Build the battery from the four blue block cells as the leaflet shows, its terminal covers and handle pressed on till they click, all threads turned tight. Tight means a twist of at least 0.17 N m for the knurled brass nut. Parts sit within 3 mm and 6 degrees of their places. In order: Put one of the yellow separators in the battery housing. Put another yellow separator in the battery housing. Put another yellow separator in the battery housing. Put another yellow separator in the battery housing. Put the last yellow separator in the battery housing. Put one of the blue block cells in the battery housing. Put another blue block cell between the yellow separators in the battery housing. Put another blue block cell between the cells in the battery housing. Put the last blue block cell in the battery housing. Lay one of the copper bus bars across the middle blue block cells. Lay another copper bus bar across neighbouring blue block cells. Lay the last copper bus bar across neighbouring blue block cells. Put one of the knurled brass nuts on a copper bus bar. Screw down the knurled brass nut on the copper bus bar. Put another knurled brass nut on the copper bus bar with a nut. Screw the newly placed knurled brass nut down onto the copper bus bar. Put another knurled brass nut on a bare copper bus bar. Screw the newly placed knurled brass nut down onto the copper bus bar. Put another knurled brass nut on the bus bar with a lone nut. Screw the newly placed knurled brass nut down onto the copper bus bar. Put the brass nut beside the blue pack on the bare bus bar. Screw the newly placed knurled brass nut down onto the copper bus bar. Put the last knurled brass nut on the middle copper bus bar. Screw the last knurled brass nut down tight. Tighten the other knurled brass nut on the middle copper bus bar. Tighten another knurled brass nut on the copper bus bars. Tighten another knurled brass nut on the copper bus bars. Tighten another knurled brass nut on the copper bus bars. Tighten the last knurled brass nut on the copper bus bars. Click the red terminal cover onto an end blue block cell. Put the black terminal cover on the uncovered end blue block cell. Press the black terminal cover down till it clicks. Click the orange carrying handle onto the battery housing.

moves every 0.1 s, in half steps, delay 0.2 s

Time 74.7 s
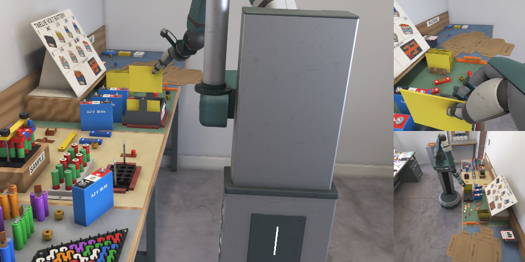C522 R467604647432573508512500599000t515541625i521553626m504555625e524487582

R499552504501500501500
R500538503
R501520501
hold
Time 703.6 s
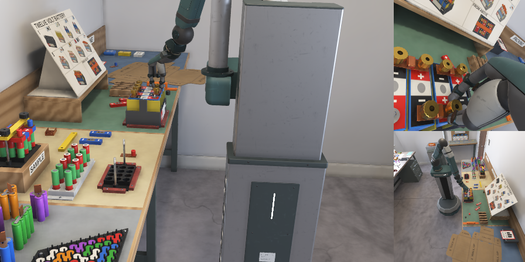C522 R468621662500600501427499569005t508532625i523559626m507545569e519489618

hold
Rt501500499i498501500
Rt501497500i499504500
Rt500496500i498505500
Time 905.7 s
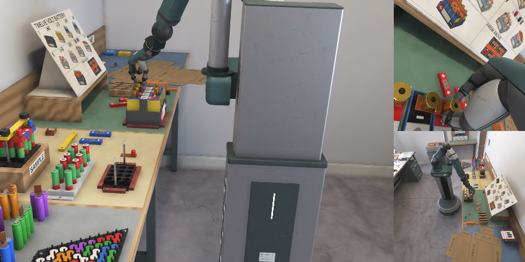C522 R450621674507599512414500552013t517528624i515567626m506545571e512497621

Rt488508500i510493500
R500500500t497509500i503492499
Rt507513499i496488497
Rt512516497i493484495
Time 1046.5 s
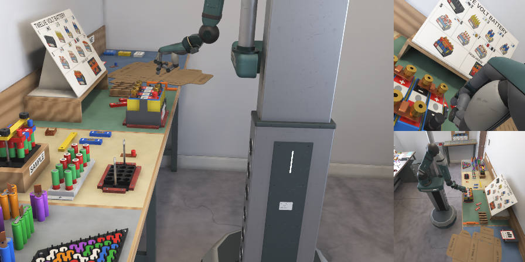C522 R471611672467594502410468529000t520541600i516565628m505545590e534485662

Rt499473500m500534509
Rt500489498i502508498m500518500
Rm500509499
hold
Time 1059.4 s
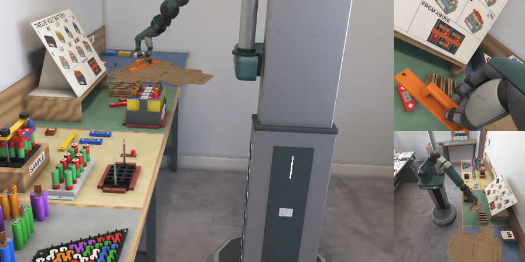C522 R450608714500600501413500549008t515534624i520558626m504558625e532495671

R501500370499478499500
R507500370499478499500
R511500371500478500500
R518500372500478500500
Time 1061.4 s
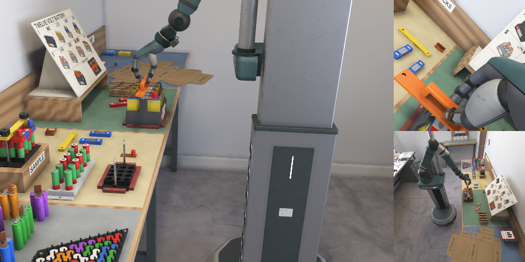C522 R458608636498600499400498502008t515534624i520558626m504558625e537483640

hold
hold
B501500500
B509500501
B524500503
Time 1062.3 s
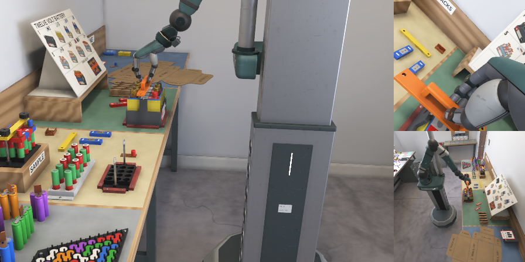C522 R459608641497600499400497500008t515534624i520558626m504558625e537483647

B531500505
B514500503
hold
hold
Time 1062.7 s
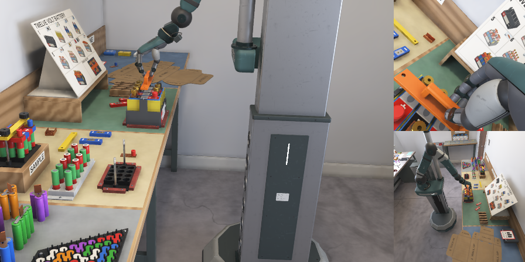C522 R459608658497600498400497498008t515534624i520558626m504558625e537483665

hold
hold
hold
hold
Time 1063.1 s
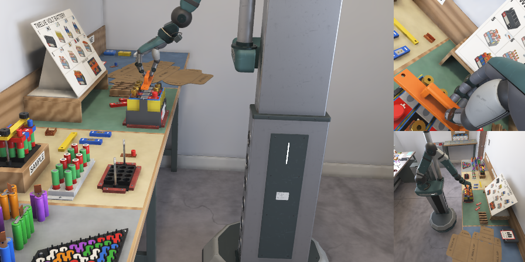C522 R459608657497600498400497498008t515534624i520558626m504558625e537483665

R499514501
R496526507500502497500
R496530507
R497526506
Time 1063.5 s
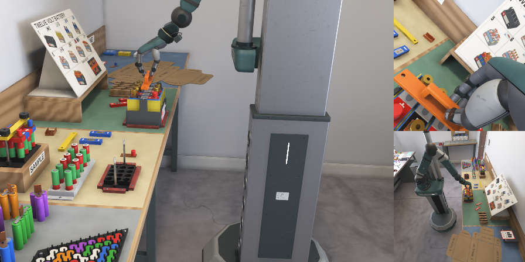C522 R459609658497600498400497498008t515534624i520558626m504558625e537483665

R500514503
R500504503500500500500
hold
hold
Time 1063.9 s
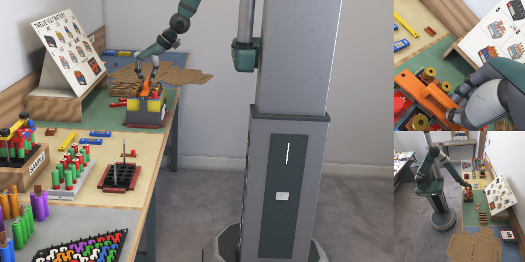C522 R458615659498600498400498499008t515534624i520558626m504558625e533487665

hold
hold
R500500497
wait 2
R500498500
hold
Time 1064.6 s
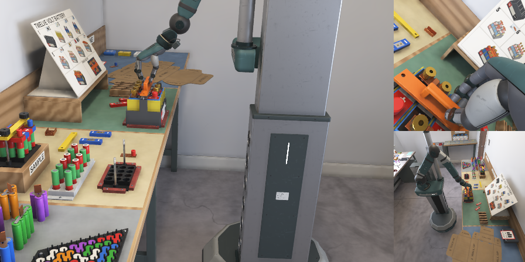C522 R458615659498600498400498499008t515534624i520558626m504558625e532487665

hold
R500504500
R501508499
R501510499
R500510500
R500510500
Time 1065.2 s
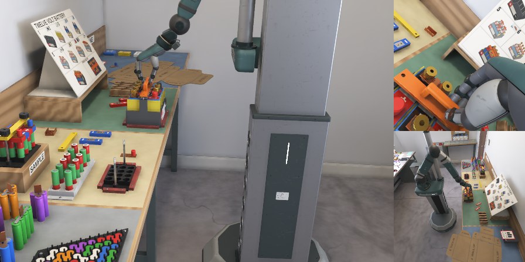C522 R458616659498600498400498499008t515534624i520558626m504558625e532487665

R500510500
hold
hold
hold
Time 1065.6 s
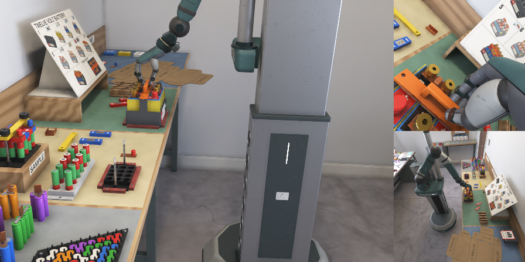C522 R458618659498600498400498499008t515534624i520558626m504558625e530489665

R501504499t504529487i499479490m500490495
R500508500t506539479i499473486m501486493
R500510500501500499500t506540478
R503512497i493477488
R501516499i496474486
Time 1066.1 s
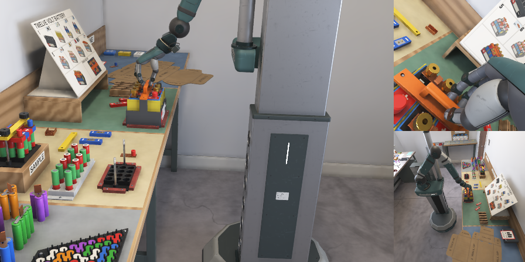C522 R458618659498600498400498499008t516534624i526557625m504556624e530489665

R501518499i497473486
R501518499
hold
hold
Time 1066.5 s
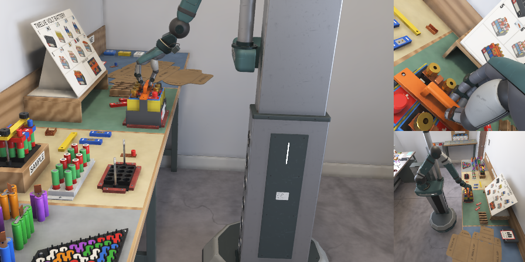C522 R458619659498600498400498499007t515535624i522557625m505557625e529489665

R501524499
R501528499
R503526500500500497500
hold
hold
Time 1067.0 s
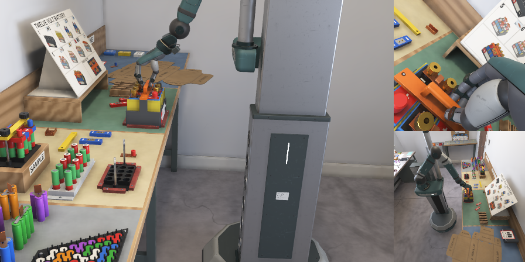C522 R458619659498600498400498499007t516534624i522557625m505556624e529490665

R501518499
R501512499
R501506499
R501502499
R501502499
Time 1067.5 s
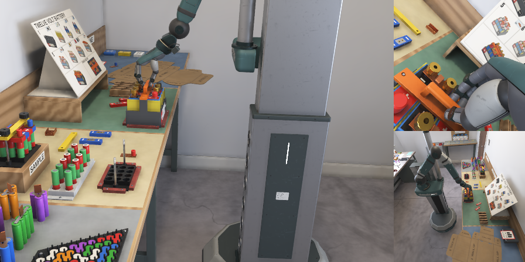C522 R458619659498600498400498499007t516534624i522557625m505556624e529490665

hold
R501502499
hold
Rt504532485i497480490m499490495
Rt501512497i499493498m500496499
Rt500499500i499501500m500501500
Rt499497500i497503500m501503500
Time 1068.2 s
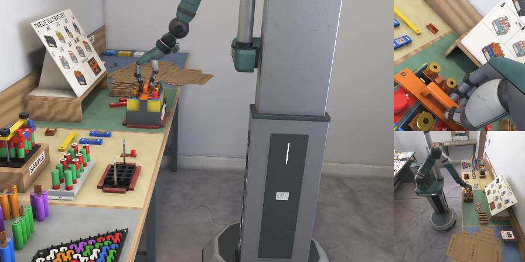C522 R458619659499600498400499499007t516534624i525557625m505556624e530489665

Rt499496500i499505500m501505500
Rt499492499i498509499m500510500
Rt499495500i498508500
Ri498504500m499504501
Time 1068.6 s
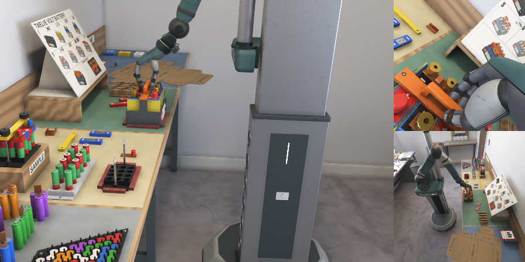C522 R458619659499600498400499499014t516531625i524560625m506560624e529489665

hold
Rt500501500m499499500
hold
hold
R503476500t500489500i500511500m500512500
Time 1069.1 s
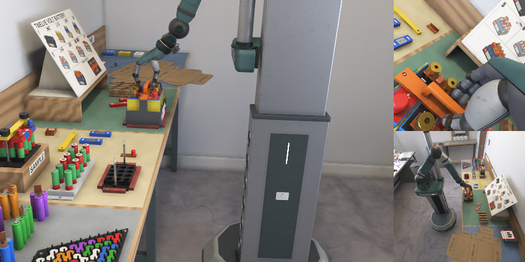C522 R458619659499600498400499499026t515526624i521567625m505567625e529489665

R510450501t500483500i500517500m500518500
R537432502
R564424505501498499500
R581424504
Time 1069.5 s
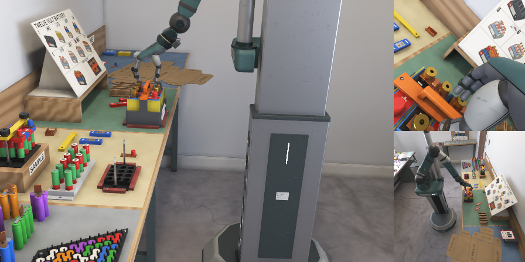C522 R460613659499600498400499499050t515515625i521580625m504580625e533486665

R585428505501498499500
R571444503501498499500
R551460504501498499500
R526480502501498499500
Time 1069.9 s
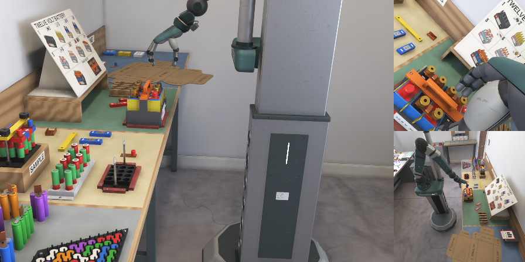C522 R476597660499600499400499498060t515510624i521584625m504584625e553474666

hold
R501500499
hold
hold
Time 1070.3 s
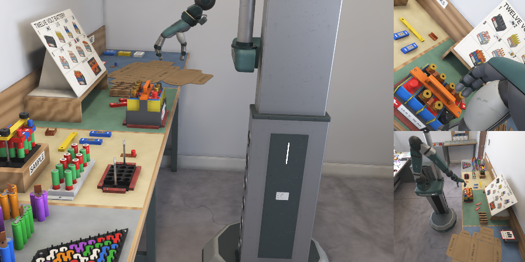C522 R481594660499600500400499497060t515510624i521584625m504584625e562470666

hold
hold
hold
hold
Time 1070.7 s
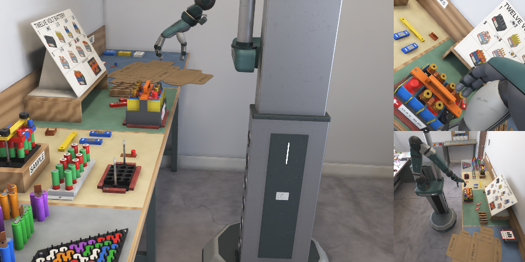C522 R481594660500600500400500497060t515510624i521584625m504584625e562470666

hold
hold
hold
hold
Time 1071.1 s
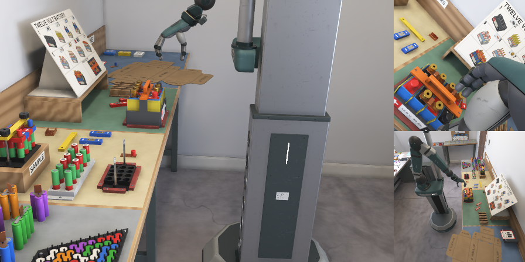C522 R481594660500600500400500497060t515510624i521584625m504584625e562470666

done
